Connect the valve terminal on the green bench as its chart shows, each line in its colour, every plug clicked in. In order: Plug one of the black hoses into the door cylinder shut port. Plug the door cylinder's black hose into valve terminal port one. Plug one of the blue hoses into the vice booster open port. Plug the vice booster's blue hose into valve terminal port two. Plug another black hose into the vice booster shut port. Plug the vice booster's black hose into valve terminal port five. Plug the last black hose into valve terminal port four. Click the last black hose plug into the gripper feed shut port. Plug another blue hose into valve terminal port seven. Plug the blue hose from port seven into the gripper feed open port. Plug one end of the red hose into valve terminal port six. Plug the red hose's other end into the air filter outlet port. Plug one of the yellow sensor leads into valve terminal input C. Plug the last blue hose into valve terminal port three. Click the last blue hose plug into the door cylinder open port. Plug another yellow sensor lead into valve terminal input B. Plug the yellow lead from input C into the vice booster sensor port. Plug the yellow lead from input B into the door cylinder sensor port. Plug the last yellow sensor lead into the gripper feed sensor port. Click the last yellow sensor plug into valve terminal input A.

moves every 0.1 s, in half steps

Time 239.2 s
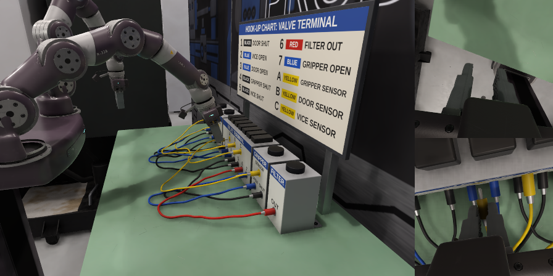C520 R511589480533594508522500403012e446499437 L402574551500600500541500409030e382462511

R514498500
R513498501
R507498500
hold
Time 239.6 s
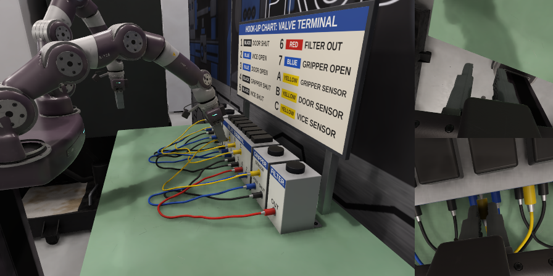C520 R513589480533594508522500402012e447502437 L402574551500600500541500409030e382462511

hold
R514496500
R523496502
R523496502
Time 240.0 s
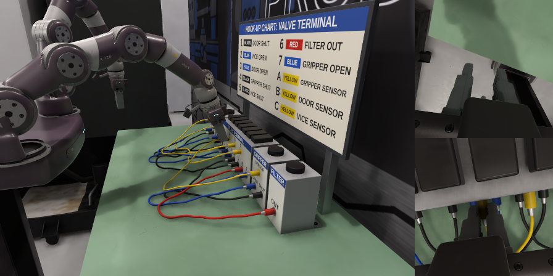C520 R515589480532594507522500403013e448503437 L401574551500600500541500409030e382462511

R521496503
R517496500
R516496502
hold
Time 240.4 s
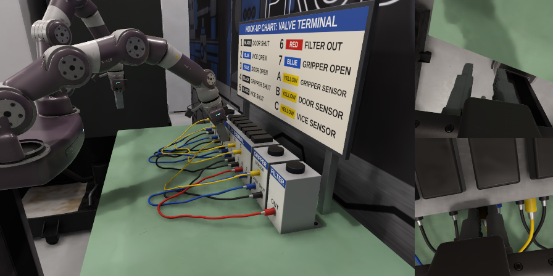C520 R516589481531595507522500403012e449505437 L401574551500600500541500409030e382462511

hold
R504496499
R498496497
hold
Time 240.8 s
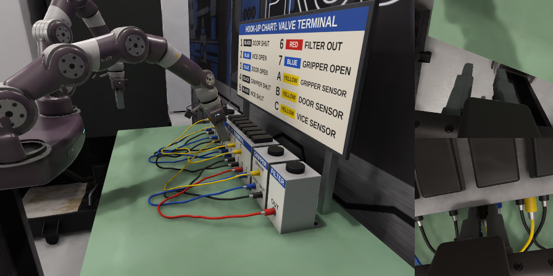C520 R516589481533594508522500403012e448503437 L402574551500600500541500409030e382462511

R501496497501500497515
hold
hold
hold
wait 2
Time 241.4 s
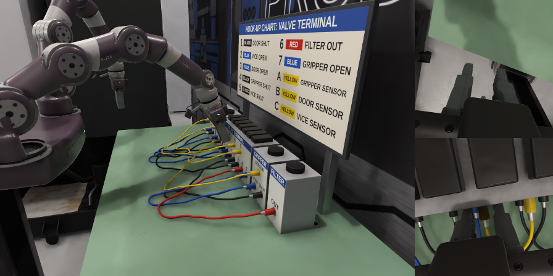C520 R516588481534594508522500403027e448503437 L402574551500600500541500409030e382462511

R477488494 L520494484502502496540
R454474485500500500503 L544488468503504493540
R443452466 L567482453505508489540
R444438446502496499500 L584478441504510485535
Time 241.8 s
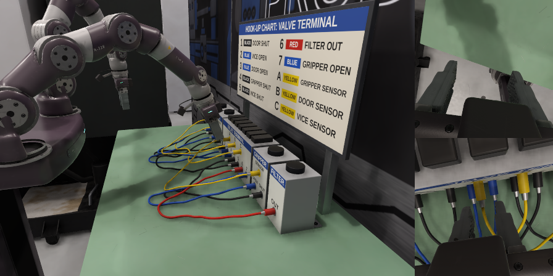C520 R509584478534594508523500403030e443493434 L410572546504600503538501408070e383461506

R458432427501494497500 L592478436503512483500
R472434415501494497540 L595478436505512482500
R481444407501494497540 L596480435505512482500
R482456401499494496534 L596480435503512483500
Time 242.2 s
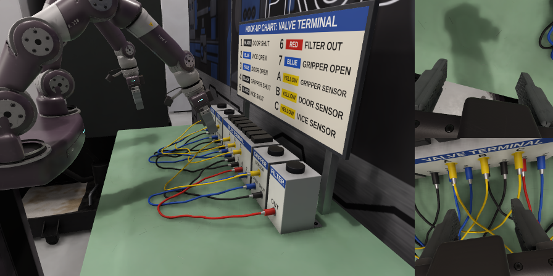C520 R502571461537592511527501404070e435477422 L430568533515599506530501405094e386460499

R482462394499492496500 L596480435503512483500
R481466392499492496500 L596480435502512482500
R482462394499494496500 L597478432502512482500
R482460401499494496500 L597478432502512482500
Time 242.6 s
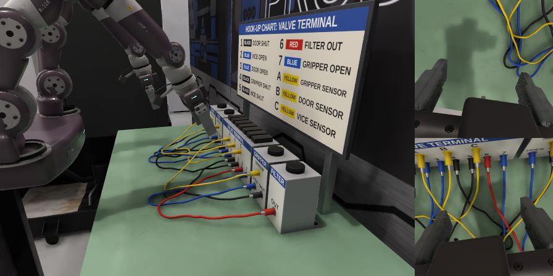C520 R499563440540591514533501405094e427467408 L450564520526596507523502403094e390460494

R485464421501494497500 L595478434500514483500
R489474445 L596478435500514483500
R494486470 L598478434499512481500
L593480435499512481500
